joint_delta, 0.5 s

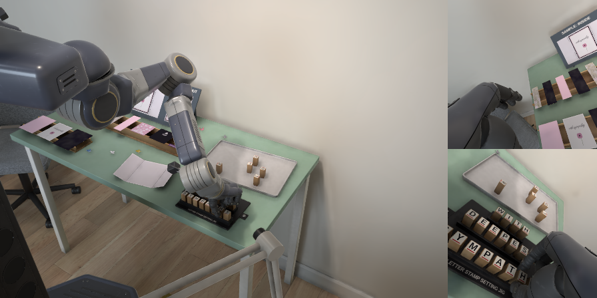R joints 15 76 131 115 -28 -87 -136, 257 -437 35, 0 0 -100, 96 -28 0, 4, tips 15 32 124, 16 58 126, 6 45 63, -10 43 56, -22 42 51. L joints 70 72 -52 111 65 -98 24, 455 329 321, 0 0 -100, -100 0 0, 96, tips 15 12 123, 21 -106 124, 4 -106 125, -13 -107 122, -28 -104 102. Torso joints 499. Base. Camera -504 -684 801, 78 25 -57, 30 -95 0

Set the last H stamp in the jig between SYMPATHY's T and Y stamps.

R501497502497503501500504t500496500i500504501m500500500r500500500l501500500 B500500500
